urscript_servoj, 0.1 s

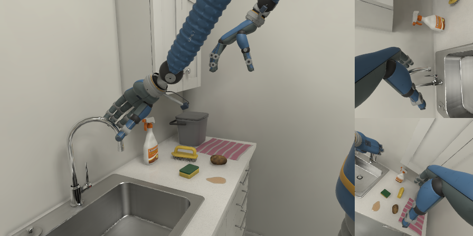R joints 160 -18 -30 122 -99 35 98, 611 -376 532, 0 0 -100, 100 0 0, 154, tips 26 -17 196, 37 167 199, 7 168 200, -22 168 194. L joints 119 -18 6 77 50 19 -94, 925 97 308, 47 53 -71, -73 68 2, 154, tips 27 17 196, 37 -167 198, 7 -168 200, -22 -169 194. Torso joints 562. Camera 336 738 550, 44 -87 -23, -89 -45 -2
servoj([2.7932, -0.3141, -0.5179, 2.1276, -1.7335, 0.6047, 1.7172]) # right
rq_move(0) # right
set_thumb([0.026, -0.017, 0.196]) # right
set_index([0.037, 0.167, 0.199]) # right
set_middle([0.007, 0.168, 0.200]) # right
set_ring([-0.022, 0.168, 0.194]) # right
servoj([2.0815, -0.3186, 0.1122, 1.3436, 0.8801, 0.3268, -1.6473]) # left
rq_move(0) # left
set_thumb([0.027, 0.017, 0.196]) # left
set_index([0.037, -0.167, 0.198]) # left
set_middle([0.007, -0.168, 0.200]) # left
set_ring([-0.022, -0.169, 0.194]) # left
set_torso([0.562])

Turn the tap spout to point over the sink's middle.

servoj([2.7937, -0.3108, -0.5211, 2.1287, -1.7357, 0.6064, 1.7150]) # right
servoj([2.0491, -0.2443, 0.1820, 1.3316, 0.8085, 0.3744, -1.6803]) # left
set_thumb([0.026, 0.017, 0.196]) # left
set_index([0.037, -0.167, 0.199]) # left
